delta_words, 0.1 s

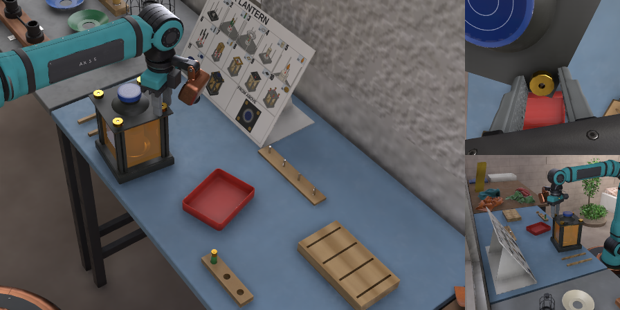R -124 1088 1265, 0 100 1, 43 0 90, 34. Base. Camera 2105, 3 70 71, 100 -4 0

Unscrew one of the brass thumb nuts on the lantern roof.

R right 0 cw 35 B500500500
